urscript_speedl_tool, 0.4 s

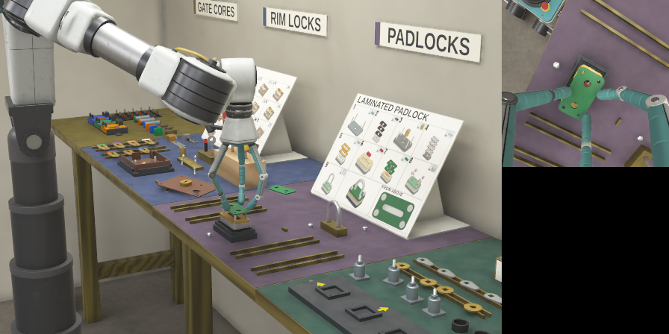R -31 556 1717, -1 100 0, 90 1 44, 40, tips 0 -30 198, 20 14 198, -21 14 198. Base. Camera 628, 0 26 96, 100 1 0

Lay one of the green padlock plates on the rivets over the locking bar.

speedl(in_tool([0.001, 0.001, 0.029, 0.00, 0.00, 0.00]), a=5)
rq_move(218)
set_thumb([0.000, 0.000, 0.000])
set_index([0.000, 0.000, 0.000])
set_middle([0.000, 0.000, 0.000])
set_base([0.000, 0.000, 0.000])
